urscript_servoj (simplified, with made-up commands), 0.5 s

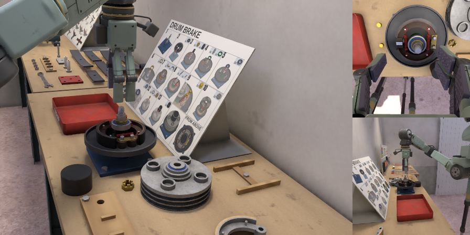R joints 52 108 -63 112 -62 106 47, 615 58 165, 0 1 -100, 35 -94 0, 81. Torso joints 568. Base. Camera 672 -670 410, 9 92 -39, 100 -7 7
servoj([0.9116, 1.8874, -1.1028, 1.9482, -1.0842, 1.8528, 0.8271])
rq_move(83)
set_torso([0.568])
set_base([0.000, 0.000, 0.0000])

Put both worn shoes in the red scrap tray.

servoj([0.9650, 1.8301, -1.2498, 2.0456, -1.1904, 1.7241, 0.7758])
rq_move(4)
